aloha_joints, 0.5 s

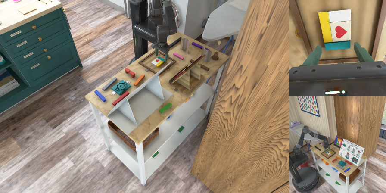R joints 37 42 78 0 61 54, 448 -379 884, 0 0 -100, -100 2 0, 82. Torso joints 393. Base. Camera 1234 -1354 1949, -45 44 -78, 73 68 -4
[0.653, 0.725, 1.359, -0.002, 1.056, 0.937, 0.74, 0.393, 0.000, 0.000, 0.000]

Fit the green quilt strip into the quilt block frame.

[0.649, 0.708, 1.357, -0.002, 1.076, 0.933, 0.38, 0.393, 0.000, 0.000, 0.000]
